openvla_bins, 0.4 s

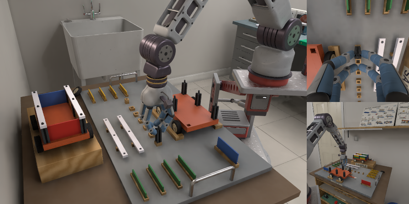R 9 78 826, -1 87 48, -91 20 -37, 11, tips 18 -13 146, 18 14 147, -18 8 144, -18 -8 144. Base. Camera 546, 1 -87 -48

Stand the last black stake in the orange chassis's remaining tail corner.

156 94 119 128 128 128 0 128 137 123 128 117 120 128 116 121 128 139 120 128 128 128
